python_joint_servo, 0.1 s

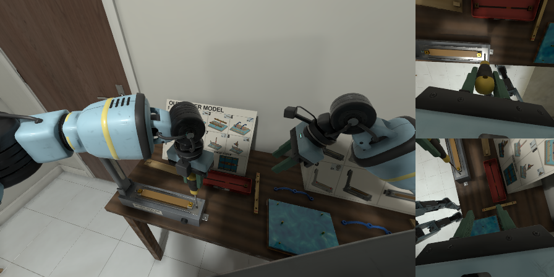R joints 42 59 -18 125 -95 91 -15, 391 -275 271, 22 41 -88, 88 -47 1, 50. L joints 102 10 -95 95 -88 85 50, 398 -26 228, -1 -1 -100, -58 -81 1, 33. Torso joints 509. Base. Head -10 41. Camera 107 -15 642, 74 -14 -66, -18 -98 0
right.servo_j([0.728, 1.036, -0.318, 2.181, -1.664, 1.596, -0.265])
right.gripper.move(0.050)
left.servo_j([1.776, 0.173, -1.657, 1.666, -1.535, 1.476, 0.866])
left.gripper.move(0.033)
torso.move(0.509)
base.move(0.000, 0.000, 0.000)
head.move(-0.182, 0.715)

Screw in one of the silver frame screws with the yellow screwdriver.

right.servo_j([0.730, 1.036, -0.318, 2.181, -1.664, 1.597, -0.264])
right.gripper.move(0.060)
left.servo_j([1.765, 0.176, -1.652, 1.663, -1.541, 1.485, 0.373])
left.gripper.move(0.000)
head.move(-0.183, 0.714)
